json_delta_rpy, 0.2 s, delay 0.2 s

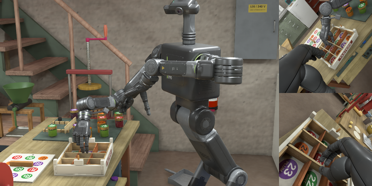R 506 -82 67, 4 4 -100, 48 87 6, 7, tips 15 36 125, 24 58 125, 6 57 126, -10 43 56, -22 40 53. L 347 149 291, 0 0 -100, -57 82 0, 96, tips 15 12 123, 21 -106 124, 4 -106 125, -13 -107 122, -28 -104 102. Base. Camera 1011 1564 740, -42 -88 -23, -90 44 -2

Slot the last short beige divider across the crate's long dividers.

{"right": {"position": {"x": -6.7, "y": -46.1, "z": 19.1}, "rotation": {"roll": -0.2, "pitch": 0.4, "yaw": -8.2}, "grip": 0.20, "ring": {"ring_x": 0.0, "ring_y": -0.7, "ring_z": 1.1}, "little": {"little_x": -0.6, "little_y": -0.1, "little_z": 1.4}}, "left": {"position": {"x": 0.2, "y": 0.4, "z": -0.1}}}
